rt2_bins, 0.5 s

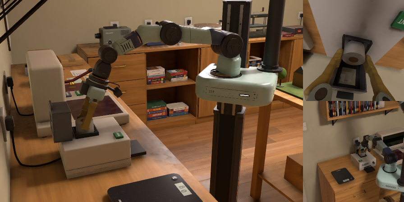R 396 -368 942, 26 -29 -92, 74 67 0, 54. Camera 1207 220 1356, -86 -38 -34, -40 92 -1

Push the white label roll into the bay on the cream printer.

0 128 128 124 128 128 128 153
